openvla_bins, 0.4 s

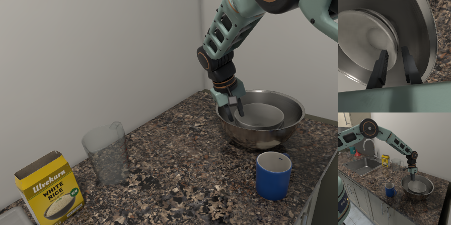R 214 21 795, 39 78 49, -90 44 2, 25. Camera 520, -12 -87 -48

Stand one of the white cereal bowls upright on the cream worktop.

131 133 132 128 128 128 80
